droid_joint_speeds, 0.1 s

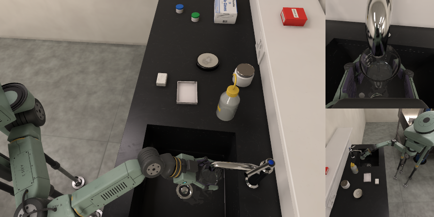R joints 110 84 -81 101 -123 52 -145, 645 -561 20, 66 -49 -58, -60 -80 0, 68. Torso joints 618. Camera 389 -674 796, 31 47 -82, 80 -60 -5

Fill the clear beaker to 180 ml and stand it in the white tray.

[0.00, 0.00, 0.00, 0.00, 0.00, 0.00, 0.00, 0.49, 0.000]
